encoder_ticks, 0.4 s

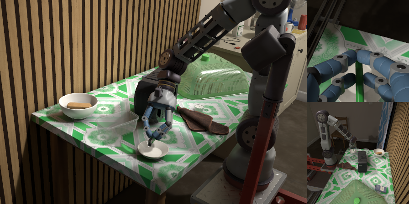R joints -13 1 139 48 55 -38, 581 217 834, -19 58 -79, 95 30 -1, 0, tips 18 -7 146, 18 6 146, -18 13 147, -18 -10 147. Torso joints 192. Base. Camera 41 1013 1413, 51 -74 -43, -80 -60 8
1902,2056,3633,2594,2676,1613,0,18,-7,146,18,6,146,-18,13,147,-18,-10,147,192,0,0,2048

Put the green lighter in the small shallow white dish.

1905,2087,3654,2625,2640,1556,0,18,-5,145,18,2,144,-18,7,145,-18,-3,144,192,0,0,2048
